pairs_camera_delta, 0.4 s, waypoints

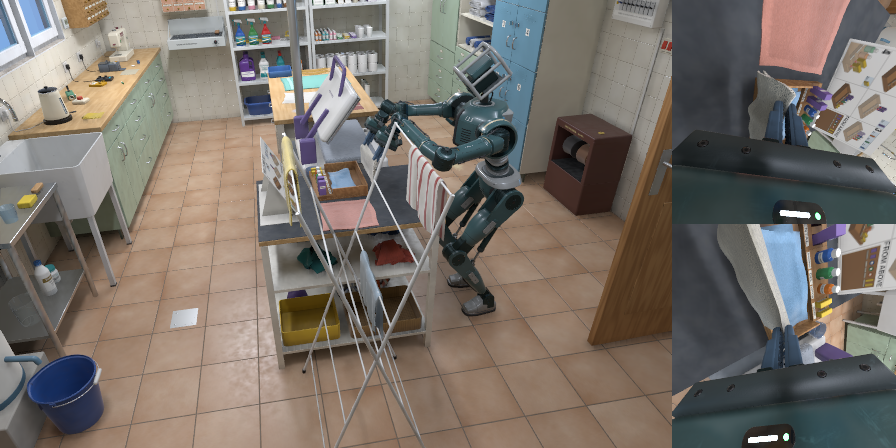R 153 -405 2413, -48 78 41, -87 -35 -36, 4. L 188 -306 2248, -48 79 39, -86 -34 -37, 6. Base. Camera 1134, -4 -85 -52

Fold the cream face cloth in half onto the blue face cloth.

R: position x=-49 y=-12 z=+29 rotation rx=-0.5 ry=-2.2 rz=+3.4 grip=-4 | L: position x=-51 y=-12 z=+28 rotation rx=-0.3 ry=-2.1 rz=+3.4 grip=+2 | base forward=+0 left=+0 turn_left=+0.0
